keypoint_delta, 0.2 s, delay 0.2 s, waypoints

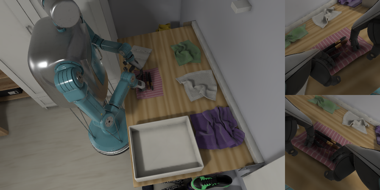R -158 1096 759, -39 90 19, 92 37 12, 37, tips 15 21 124, 21 73 125, 4 74 125. L -174 1098 874, -33 90 -28, -92 -38 -11, 37, tips 15 -21 124, 21 -73 125, 4 -73 125. Base. Camera 1915, -9 84 54, 99 11 0

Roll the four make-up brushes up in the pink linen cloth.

R486507496492495499500501501t500500500i500500500m500500501 L488505498492495499500501501t500500500i500501500m500499500 B500500500
